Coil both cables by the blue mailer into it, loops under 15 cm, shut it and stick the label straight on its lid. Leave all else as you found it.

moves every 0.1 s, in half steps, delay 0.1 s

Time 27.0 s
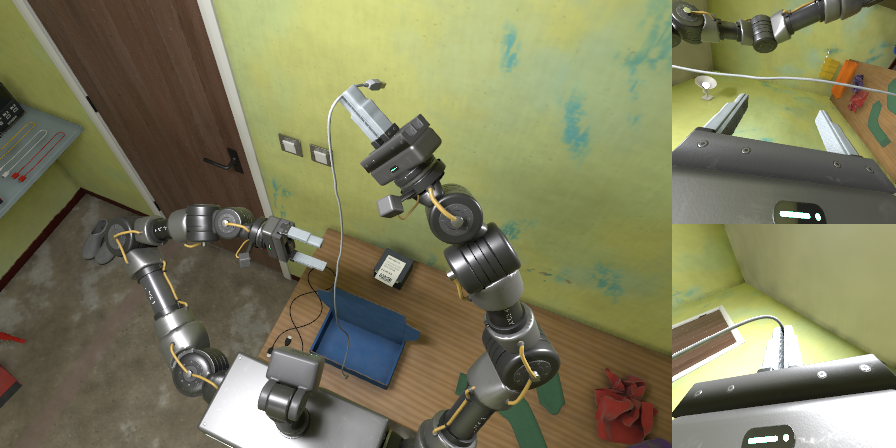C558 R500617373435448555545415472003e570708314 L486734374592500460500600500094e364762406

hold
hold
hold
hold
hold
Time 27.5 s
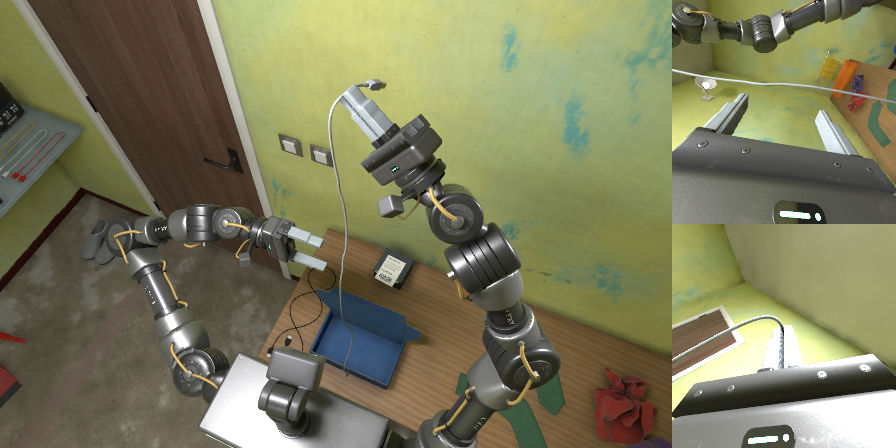C558 R501617373435448555545415472003e570708314 L486734374592500460500600500094e364762406

hold
hold
hold
hold
hold
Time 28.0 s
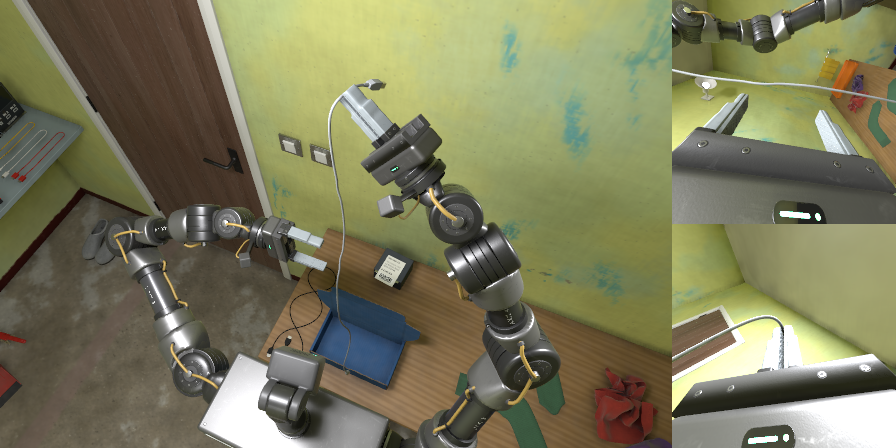C558 R501617373435448555545415472003e570708314 L486734374592500460500600500094e364762406

hold
hold
hold
hold
hold
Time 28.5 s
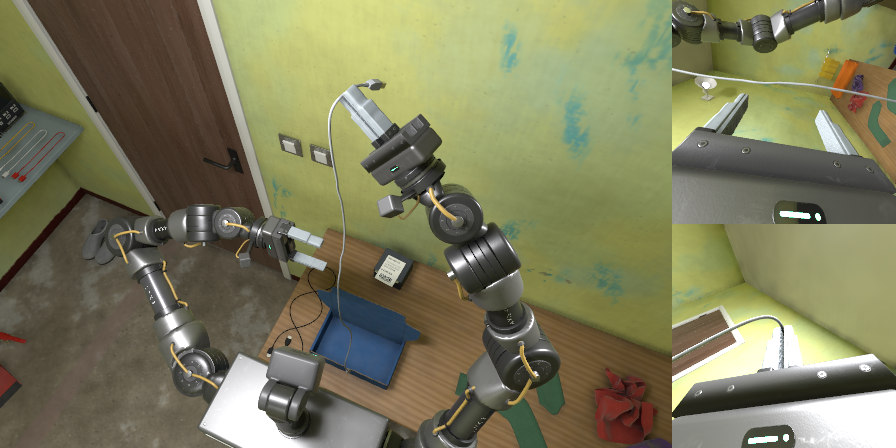C558 R501617373435448555545415472003e570708314 L486734374592500460500600500094e364762406

hold
hold
hold
hold
hold
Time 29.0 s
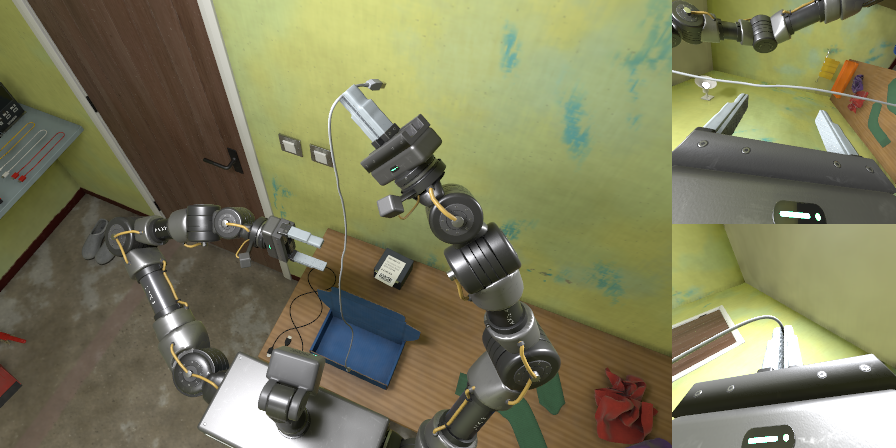C558 R501617373435448555545415472003e570708314 L486734374592500460500600500094e364762406

hold
hold
hold
hold
hold
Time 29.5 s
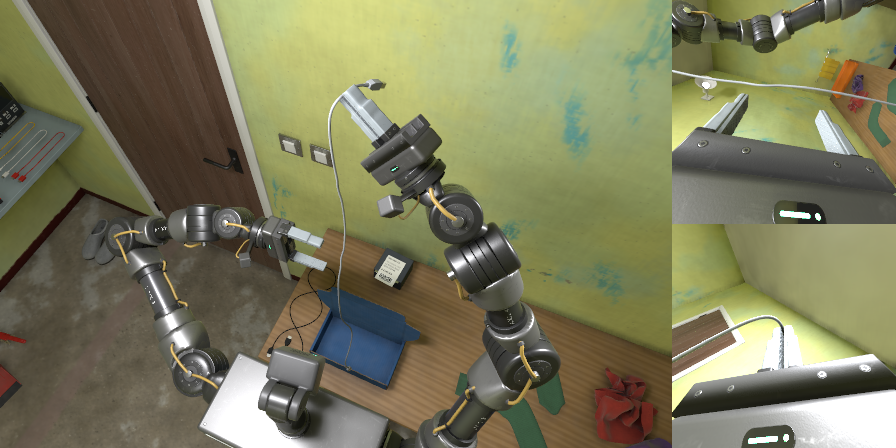C558 R501617373435448555545415472003e570708314 L486734374592500460500600500094e364762406

hold
hold
hold
hold
hold
